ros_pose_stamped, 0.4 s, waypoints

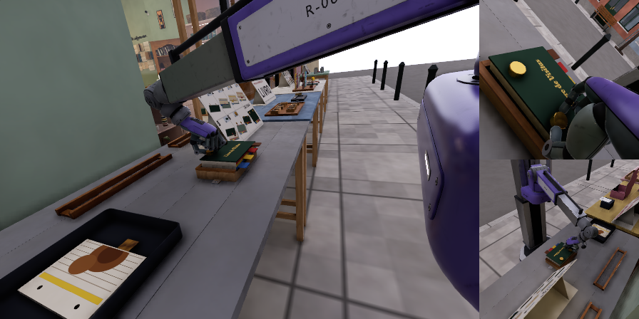R 647 -148 863, 0 0 -100, -87 -49 0, 6, tips 18 29 104, 19 66 105, 7 33 70, -8 29 64, -17 31 56. Base. Camera 176 306 1107, 57 -73 -39, -81 -57 -12
pose: {position: {x: 0.6465, y: -0.1480, z: 0.8628}, orientation: {x: -0.862, y: 0.506, z: 0.000, w: 0.001}}
gripper: {position: 0.0059}
thumb: {thumb_x: 0.0180, thumb_y: 0.0287, thumb_z: 0.1042}
index: {index_x: 0.0186, index_y: 0.0665, index_z: 0.1052}
middle: {middle_x: 0.0069, middle_y: 0.0327, middle_z: 0.0702}
ring: {ring_x: -0.0077, ring_y: 0.0286, ring_z: 0.0642}
little: {little_x: -0.0170, little_y: 0.0306, little_z: 0.0563}
base: {forward: 0.0000, left: 0.0000, turn_left: 0.000}

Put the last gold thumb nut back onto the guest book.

pose: {position: {x: 0.6444, y: -0.1497, z: 0.8633}, orientation: {x: -0.996, y: 0.088, z: 0.000, w: 0.001}}
gripper: {position: 0.0155}
thumb: {thumb_x: 0.0170, thumb_y: 0.0226, thumb_z: 0.1042}
index: {index_x: 0.0174, index_y: 0.0715, index_z: 0.1052}
middle: {middle_x: 0.0069, middle_y: 0.0347, middle_z: 0.0799}
ring: {ring_x: -0.0087, ring_y: 0.0296, ring_z: 0.0738}
little: {little_x: -0.0170, little_y: 0.0306, little_z: 0.0643}
base: {forward: 0.0003, left: 0.0002, turn_left: 0.000}
